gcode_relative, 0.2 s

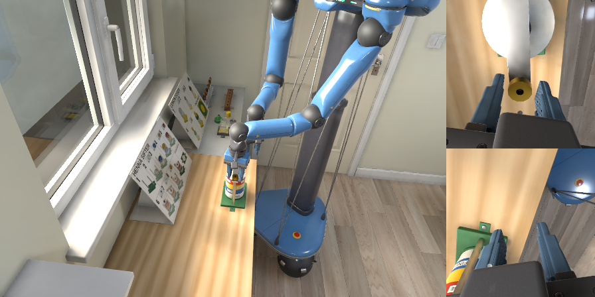R 340 -67 133, 0 0 -100, -94 34 0, 40. L 547 51 179, 0 0 -100, -52 86 0, 40. Base. Camera 1231 756 1076, -52 -60 -61, -78 63 4

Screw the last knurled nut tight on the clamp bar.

T2 G91 G1 X0.0 Y0.2 Z18.1 A0.0 B0.0 C0.5 S55.9
